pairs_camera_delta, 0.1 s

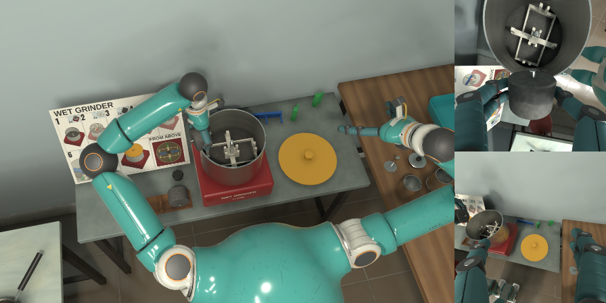R 361 -84 1070, -35 -30 88, 90 -38 23, 126, tips 0 -75 146, 12 74 147, -12 74 147. L -80 -47 1237, 2 48 88, 45 78 -44, 65, tips 0 43 145, 12 -39 147, -12 -39 147. Base. Camera 1402, 1 -46 -89

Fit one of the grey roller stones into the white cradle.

R: position x=+0 y=+0 z=+0 | L: position x=+31 y=-7 z=+22 rotation rx=+0.7 ry=+3.3 rz=+8.5 grip=-15 thumb thumb_x=+0 thumb_y=-17 thumb_z=-2 index index_x=+0 index_y=+14 index_z=-2 middle middle_x=+0 middle_y=+14 middle_z=-2 | base forward=+0 left=+0 turn_left=+0.0
